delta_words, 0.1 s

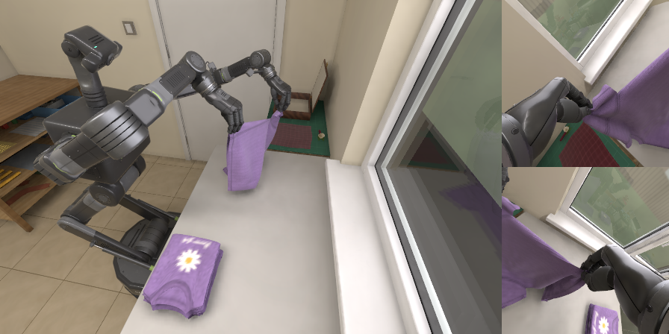R -58 411 671, 7 100 -3, 95 -8 -30, 0, tips 15 50 120, 23 57 126, 3 55 126, -12 49 122, -27 51 109. L 131 471 921, 8 99 -6, -79 10 60, 0, tips 13 -44 124, 22 -50 126, 5 -52 126, -12 -47 122, -28 -49 109. Base. Camera 749, 1 66 75, 100 -1 0

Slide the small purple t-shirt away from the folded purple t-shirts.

R left 5 up 8 away 6 cw 1t507530480i496474487m502487493r500501500l500500500 L left 3 up 4 away 4 cw 1t508457472i496525487m500516491r500500500l500500500 B500500500
